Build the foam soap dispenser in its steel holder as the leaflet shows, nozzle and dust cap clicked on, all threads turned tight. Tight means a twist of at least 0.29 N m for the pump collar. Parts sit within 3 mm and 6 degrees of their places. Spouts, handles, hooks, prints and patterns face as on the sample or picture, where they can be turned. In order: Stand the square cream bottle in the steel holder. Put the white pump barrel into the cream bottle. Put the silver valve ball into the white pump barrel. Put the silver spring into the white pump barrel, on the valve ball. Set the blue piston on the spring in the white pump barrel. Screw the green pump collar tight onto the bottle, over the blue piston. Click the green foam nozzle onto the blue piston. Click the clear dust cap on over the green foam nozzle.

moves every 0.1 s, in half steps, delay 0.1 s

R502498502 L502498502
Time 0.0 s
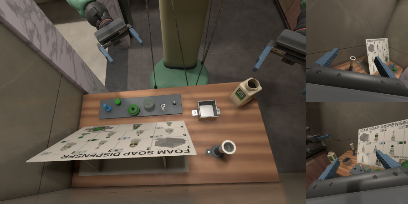C566 R465613345557507418418500443110e351570476 L568599304439508421421504561110e653604461

L506508508502502498500
L515522520506506496500
L525540533516514488500
L533554547527522477467
L538564557535528471500
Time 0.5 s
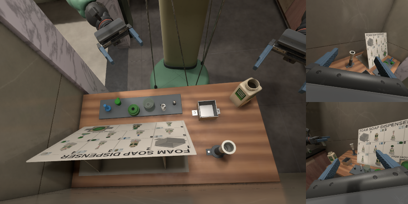C566 R465613345557507418418501443110e351570476 L572607310434522429427504569088e666594461

L540570561537532467500
L536574559533534463500e603408447
L529576555531532461500e586420438
L517566540523524471500e551456447
L505556526515516480500
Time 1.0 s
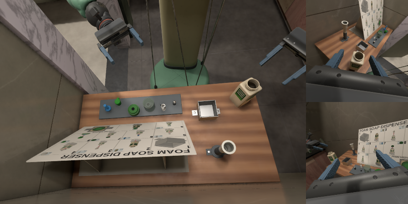C566 R465613345557507418418501443110e351570476 L580626323431559458449500586077e687574449

L494538512506508490500
L492518506502504496500
L496504502
hold
L500498500
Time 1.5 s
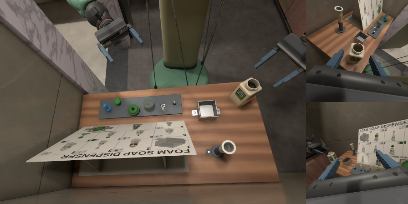C566 R465613345557507418418501443110e351570476 L579631324432564463452500588077e687576446

hold
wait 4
L500496504
hold
L500496504
hold
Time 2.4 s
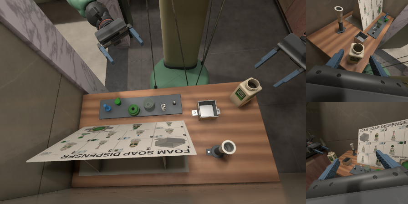C566 R465613345557507418418501443110e351570476 L579631325432563463452500588077e687575447

hold
L498500500
L488512496
L476528491
L466544485
L459556481
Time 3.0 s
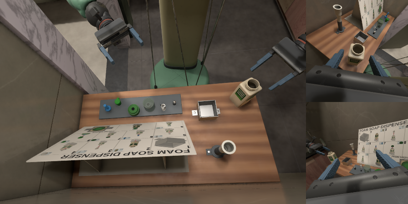C566 R465613345557507418418501443110e351570476 L575637323432563463452500588077e683582445

L462552483
L470540487
L482526492
L488516494
L494508498
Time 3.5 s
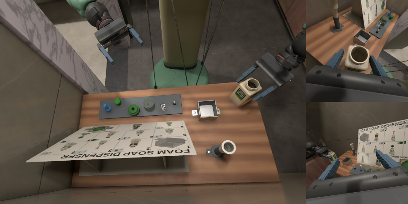C566 R465613345557507418418501443110e351570476 L568647319432563463452500588077e675592442

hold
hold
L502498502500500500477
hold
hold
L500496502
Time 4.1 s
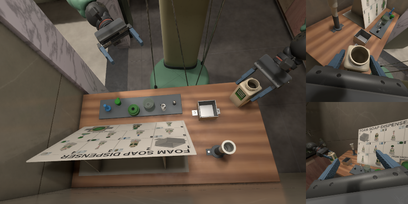C566 R465613345557507418418501443110e351570476 L568647319432564463452500588057e674593442

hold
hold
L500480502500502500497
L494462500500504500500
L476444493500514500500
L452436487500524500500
